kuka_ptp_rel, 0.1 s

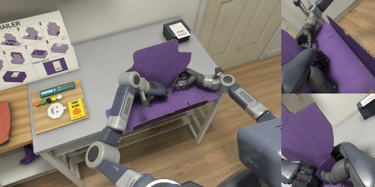R joints 50 41 -69 71 118 -42 0, 590 -85 855, -2 98 -17, 100 2 1, 32, tips 14 23 124, 21 70 126, 4 69 126, -13 70 122, -28 72 109. L joints 22 63 -63 67 84 -79 -55, 538 33 817, 1 0 -100, -2 100 0, 60, tips 15 -10 124, 21 -86 125, 5 -84 125, -13 -84 122, -28 -86 109. Torso joints 478. Base. Camera 36 272 1715, 53 -17 -83, -34 -94 -2

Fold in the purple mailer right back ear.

R: PTP_REL {A1 -0.19, A2 -0.26, A3 -0.20, A4 0.41, A5 -0.42, A6 0.56, A7 0.32}
L: GRIP(59.0)
L: SET_index({index_x 0.1, index_y 1.2, index_z 1.1})
